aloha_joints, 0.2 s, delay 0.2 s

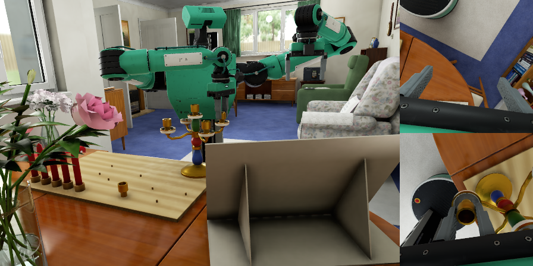R joints 101 5 -87 108 102 -91 -133, 401 102 219, 0 0 -100, 83 -56 0, 30. L joints 11 109 18 126 122 -101 41, 352 407 344, 0 0 -100, 0 100 0, 110. Torso joints 475. Base. Camera 1427 133 427, -96 -11 -26, -10 99 -5
[0.189, 1.896, 0.307, 2.207, 2.134, -1.755, 0.710, 1.00, 1.766, 0.087, -1.510, 1.878, 1.776, -1.585, -2.316, 0.27, 0.475, 0.000, 0.000, 0.000]

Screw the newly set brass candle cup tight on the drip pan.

[0.187, 1.897, 0.307, 2.207, 2.134, -1.754, 0.710, 1.00, 1.836, 0.094, -1.576, 1.878, 1.828, -1.509, -1.408, 0.16, 0.475, 0.000, 0.000, 0.000]
